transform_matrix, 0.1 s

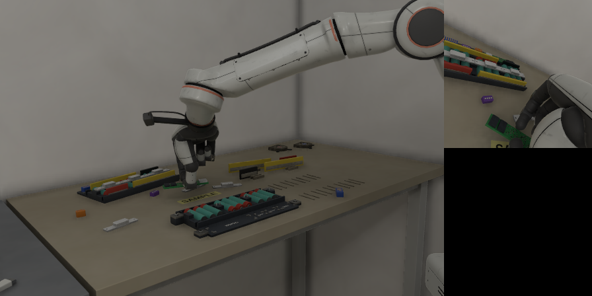R 356 696 836, 10 3 -99, 95 29 11, 6, tips 24 46 154, 25 83 156, 9 61 94, -14 58 84, -30 58 76. Base. Camera -679 531 1149, 98 7 -21, 7 -100 -3
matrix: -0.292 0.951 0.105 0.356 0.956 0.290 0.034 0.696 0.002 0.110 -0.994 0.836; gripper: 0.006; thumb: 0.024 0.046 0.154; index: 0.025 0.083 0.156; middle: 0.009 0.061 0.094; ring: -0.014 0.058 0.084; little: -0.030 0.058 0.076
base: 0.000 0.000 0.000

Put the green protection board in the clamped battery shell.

matrix: -0.354 0.928 0.121 0.329 0.935 0.350 0.050 0.678 0.004 0.131 -0.991 0.850; gripper: 0.000; thumb: 0.025 0.050 0.153; index: 0.026 0.080 0.155; middle: 0.009 0.062 0.093; ring: -0.014 0.059 0.082; little: -0.030 0.059 0.074
